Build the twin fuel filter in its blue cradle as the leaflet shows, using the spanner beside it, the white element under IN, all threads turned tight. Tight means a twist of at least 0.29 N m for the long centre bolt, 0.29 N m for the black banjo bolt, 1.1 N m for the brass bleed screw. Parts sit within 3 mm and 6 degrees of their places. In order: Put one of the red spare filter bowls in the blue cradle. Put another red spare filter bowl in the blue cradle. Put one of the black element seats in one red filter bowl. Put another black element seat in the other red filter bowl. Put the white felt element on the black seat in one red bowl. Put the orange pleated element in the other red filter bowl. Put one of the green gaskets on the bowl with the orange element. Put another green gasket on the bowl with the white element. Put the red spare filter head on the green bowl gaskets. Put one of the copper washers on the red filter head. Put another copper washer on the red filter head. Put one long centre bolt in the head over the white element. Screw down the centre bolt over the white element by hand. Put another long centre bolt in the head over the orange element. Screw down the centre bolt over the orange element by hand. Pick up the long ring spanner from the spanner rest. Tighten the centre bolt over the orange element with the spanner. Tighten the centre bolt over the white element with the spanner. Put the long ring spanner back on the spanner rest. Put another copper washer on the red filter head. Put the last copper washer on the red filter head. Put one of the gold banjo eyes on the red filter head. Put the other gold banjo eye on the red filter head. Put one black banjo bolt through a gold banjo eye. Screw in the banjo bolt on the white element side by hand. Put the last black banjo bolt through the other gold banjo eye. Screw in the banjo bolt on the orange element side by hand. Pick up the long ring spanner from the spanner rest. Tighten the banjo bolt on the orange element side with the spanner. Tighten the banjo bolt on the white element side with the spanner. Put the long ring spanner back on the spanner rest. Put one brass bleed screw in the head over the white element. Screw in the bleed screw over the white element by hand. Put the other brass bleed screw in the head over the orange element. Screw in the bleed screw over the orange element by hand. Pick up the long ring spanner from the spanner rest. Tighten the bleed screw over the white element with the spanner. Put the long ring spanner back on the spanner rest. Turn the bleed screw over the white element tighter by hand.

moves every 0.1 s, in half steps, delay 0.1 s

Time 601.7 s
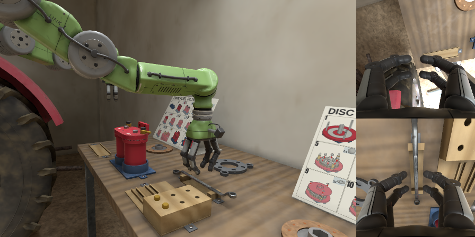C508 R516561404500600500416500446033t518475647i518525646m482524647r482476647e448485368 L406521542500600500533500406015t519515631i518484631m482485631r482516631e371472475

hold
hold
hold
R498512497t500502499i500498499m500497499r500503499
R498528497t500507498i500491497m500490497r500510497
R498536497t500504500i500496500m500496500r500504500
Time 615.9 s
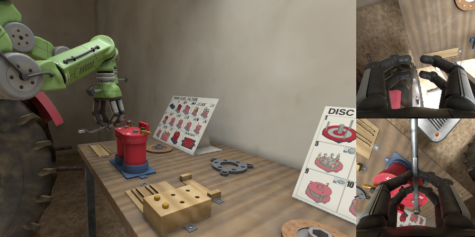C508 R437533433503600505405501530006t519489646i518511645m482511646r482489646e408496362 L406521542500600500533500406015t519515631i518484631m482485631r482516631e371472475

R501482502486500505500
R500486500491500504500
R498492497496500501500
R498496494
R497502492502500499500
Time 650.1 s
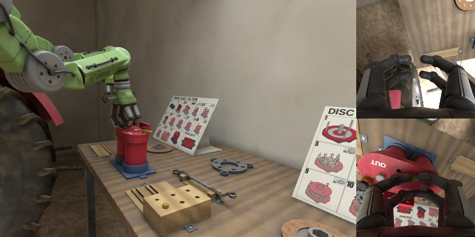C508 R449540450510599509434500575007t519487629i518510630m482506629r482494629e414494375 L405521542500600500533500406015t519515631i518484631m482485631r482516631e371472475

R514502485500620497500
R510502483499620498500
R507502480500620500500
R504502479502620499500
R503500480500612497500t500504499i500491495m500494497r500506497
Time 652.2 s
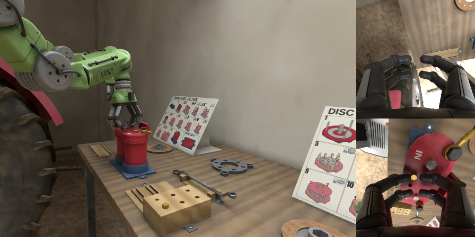C508 R450540445512599493552500585014t519484630i518515630m482514630r482486630e415493379 L405521542500600500533500406015t519515631i518484631m482485631r482516631e371472474

R506500511500394500500
R504498515500382500500
R501498514502382499500
R495498514502382499500
R492500513500380500500t499502500
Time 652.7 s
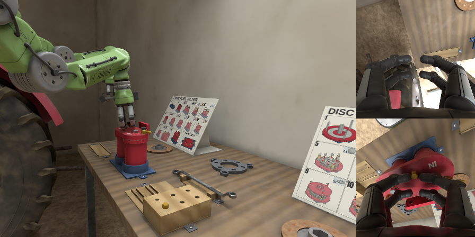C508 R450540449513599506460500592014t519485630i518515630m482514630r482486630e413494375 L406521542500600500533500406015t519515631i518484631m482485631r482516631e371472475

R490500510500380500500
R486500508500380500500
R484498505502380499500t500499500
R483498500500382500500
R484500495500380500500
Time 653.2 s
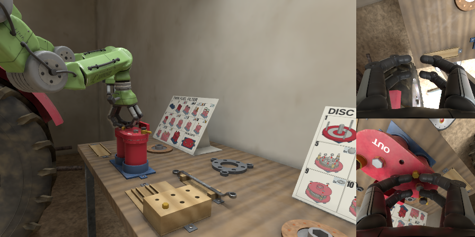C508 R446540452501599514400501507013t518486631i518515630m482514630r482486630e414493374 L406521542500600499533500406015t519515631i518484631m482485631r482516631e371472475

R484498492501380502500
R484500489500380500500i500499500
R486498488500380500500
R489498486500380500500
R494498482500380500500e508470514
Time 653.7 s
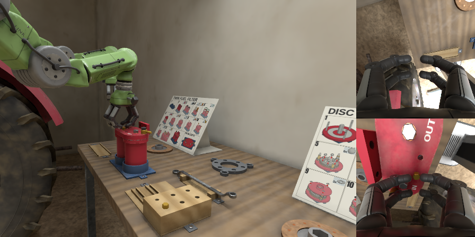C508 R442540450488599507448500415014t518485630i518516631m482514630r482486630e416489376 L406521542500600500533500406015t519515631i518484631m482485631r482516631e371472475

R497500482500380500500i500498500
R498500481500380500500
R501498482500380500500
R506498481500380500500
R508498484500380500500
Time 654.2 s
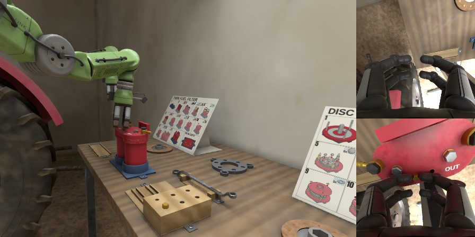C508 R443540445489599493551500414013t518485630i518514631m482514630r482486630e417482379 L406521542500600499533500406015t519515631i518484631m482485631r482516631e371472474

R512498486500380500500i500501500
R514498489500380500500
R511498492500406500500t500505500i500495500m500495500r500505500
R505500494500452500500
Rt501500500
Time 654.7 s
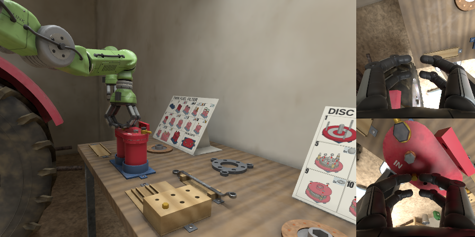C508 R445540443498599486599500483009t518486631i518512631m482512630r482489630e416478380 L405521542500600499533500406015t519515631i518484631m482485631r482516631e371472474

Ri500499499m500495500r500505500
Rt500499499i500499499m500495500r500505500
Rm500495500r500505500
R499498498500500500500t500502499i500498499m500499499r500501499
Rt500505498i500494497m500497497r500503497
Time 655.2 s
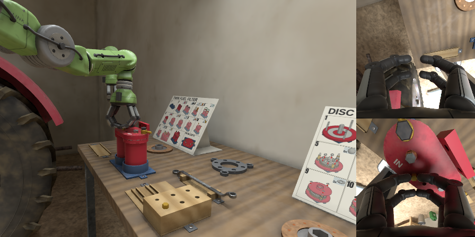C508 R446540443498599486599500483009t518485631i518511630m482507631r482493631e416478380 L406521542500600499533500406015t519515631i518484631m482485631r482516631e371472474

Rt500507497i500491496m500493495r500507495
Rt500506497i500492496m500494496r500506496
Rt500504498i500494497m500498498r500502498
Rm500498499r500502499
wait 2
R493500498500548500500
R487500502500596500500
R485500506500618500500m500497498r500503498
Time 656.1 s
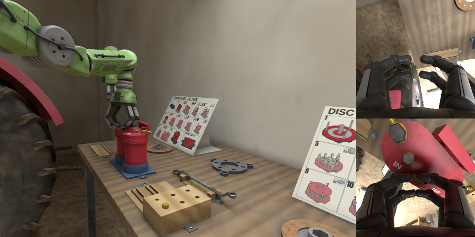C508 R444540443494599488588500452009t518486631i518511631m482507629r482494629e417479380 L406521542500600500533500406015t519515631i518484631m482485631r482516631e371472474

R486500508500620500500i500492496m500496498r500504498
R487500510500620500500t500504498i500491495m500495497r500505497
R490500513500620500500i500490494m500494496r500506496
R491500514503620500500t500504498i500489494m500493496r500507496
R495500516503620500500t500504498m500492496r500508496
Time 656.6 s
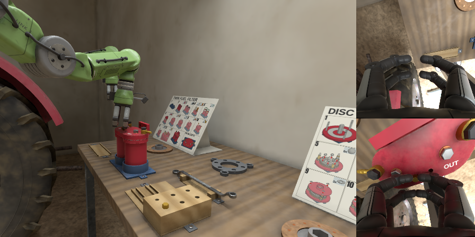C508 R442540447487599500498500400007t518488630i518511631m482506629r482494629e417486378 L406521542500600500533500406015t519515631i518484631m482485631r482516631e371472474

R502500516500620500500
R505500516500618500500
R509500516500618500500i500488493
R512500516503620500500
R515498514502620499500
